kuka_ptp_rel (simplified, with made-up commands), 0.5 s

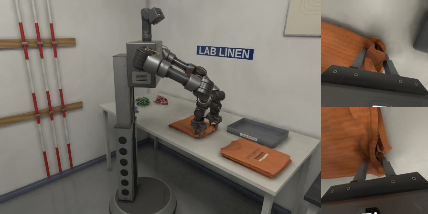R joints 68 2 -122 82 -41 -14 -63, 418 7 19, 0 23 -97, 76 -63 -15, 42. L joints 66 1 -112 49 -67 -15 13, 544 158 19, 4 24 -97, 77 -63 -12, 49. Torso joints 905. Base. Camera 316 -1484 736, -11 94 -32, 99 12 1

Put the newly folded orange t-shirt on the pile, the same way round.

R: PTP_REL {A1 -0.35, A2 0.66, A3 0.40, A4 -0.24, A5 1.06, A6 2.22, A7 -1.37}
R: GRIP(31.4)
L: PTP_REL {A1 -0.20, A2 -1.01, A3 -0.28, A4 -2.08, A5 -2.20, A6 1.39, A7 -0.39}
L: GRIP(36.0)
